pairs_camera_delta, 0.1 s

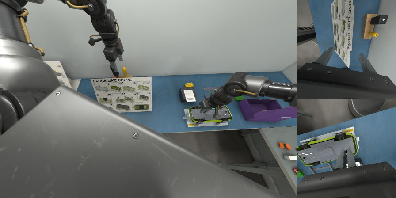R 362 83 661, -1 49 87, -100 2 -2, 8. L -169 -195 563, 0 49 87, 16 -86 48, 80. Base. Camera 1616, 0 -49 -87

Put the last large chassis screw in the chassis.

R: position x=-4 y=+15 z=+31 rotation rx=-0.1 ry=+0.7 rz=+0.3 grip=-8 | L: position x=+1 y=+0 z=+0 | base forward=+0 left=+0 turn_left=+0.0
